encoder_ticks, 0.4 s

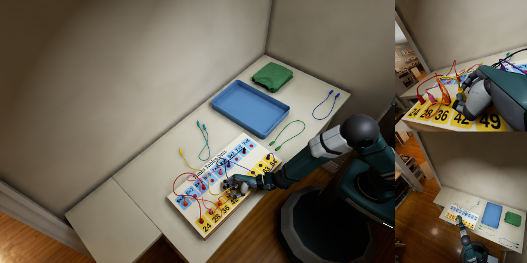R joints 52 30 128 -51 70, 452 -443 76, 88 -20 -44, -19 -98 7, 0, tips 18 36 106, 18 57 108, 7 45 63. Torso joints 486. Base. Camera 816 -186 1098, -42 -44 -79, -65 76 -8
2640,2393,3508,1471,2848,0,18,36,106,18,57,108,7,45,63,486,0,0,2048

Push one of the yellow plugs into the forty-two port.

2640,2389,3513,1478,2854,0,19,48,100,21,45,101,6,45,63,486,0,0,2048
